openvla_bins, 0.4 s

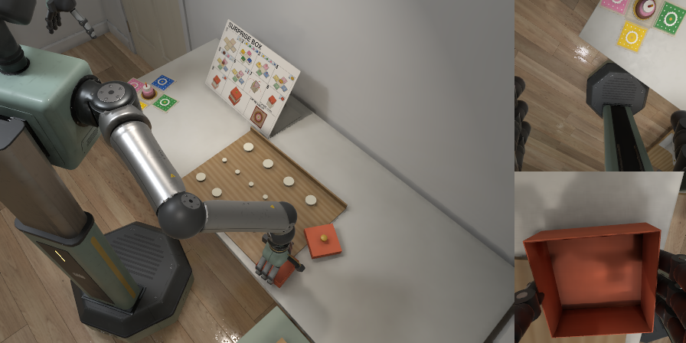R 61 292 1275, -1 57 82, -64 63 -44, 94, tips 0 -59 145, 23 53 147, 0 53 147, -23 53 147. L -632 -485 1381, -1 58 82, 95 26 -17, 126, tips 0 76 145, 23 -74 147, 0 -74 147, -23 -74 147. Base. Camera 1252, 1 -58 -82

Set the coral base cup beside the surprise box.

111 74 125 128 127 127 161 128 122 128 128 130 128 128 131 128 128 131 128 128 128 128 128 128 128 255 128 128 128 128 128 128 128 128 128 128 128 128 128 128 128
